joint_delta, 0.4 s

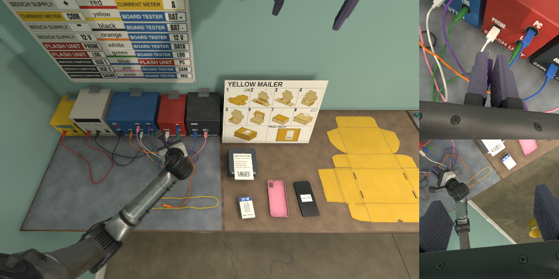R joints 126 -8 -125 38 -39 98 -142, 613 25 643, 0 0 -100, 0 -100 0, 94. L joints 0 14 -15 107 -40 -81 -112, 471 333 132, 53 66 -53, 78 -63 0, 9. Torso joints 491. Base. Camera 219 28 823, 43 21 -88, 43 -90 0

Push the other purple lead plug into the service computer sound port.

R500500500499500500500500 L555518437462574596436491 B500500500
